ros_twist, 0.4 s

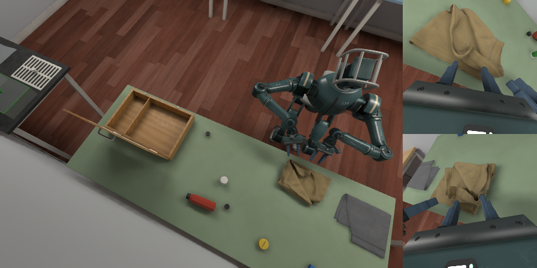R 521 -105 920, 67 47 -58, 43 -88 -22, 47. L 501 38 914, 71 -8 -70, 17 -95 28, 53. Base. Camera 1166 -438 2235, -36 -19 -91, -43 90 -1

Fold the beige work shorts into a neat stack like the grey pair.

right_twist: {linear: {x: 0.050, y: -0.007, z: 0.009}, angular: {x: -0.20, y: 0.04, z: 0.20}}
right_gripper: {position: 0.047}
left_twist: {linear: {x: 0.028, y: 0.000, z: 0.007}, angular: {x: -0.34, y: 0.33, z: 0.37}}
left_gripper: {position: 0.059}
cmd_vel: {linear: {x: 0.000, y: 0.000}, angular: {z: 0.000}}
